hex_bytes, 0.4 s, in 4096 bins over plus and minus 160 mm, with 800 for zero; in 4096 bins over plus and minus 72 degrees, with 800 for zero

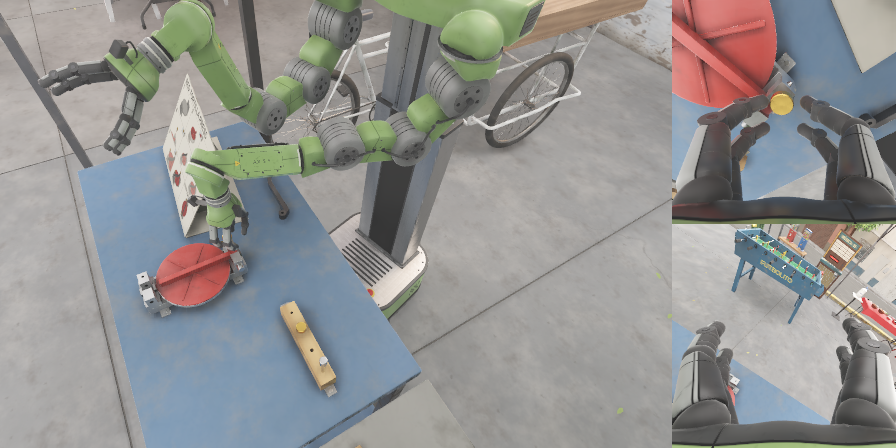R -428 450 580, -68 36 -64, -72 -46 52, 126, tips 18 -74 147, 18 74 147, -18 74 147, -18 -74 147. L -242 868 624, 6 100 -2, 29 0 96, 34, tips 19 25 147, 18 -25 146, -18 -25 147, -18 25 147. Base. Camera 1768, 3 79 61, 100 -4 0

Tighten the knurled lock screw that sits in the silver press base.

80080080080080080000080080080080080080080080080080080080084F89C7FE7AA7F930BF198007A28008008978048008997FB8007757FB800800800
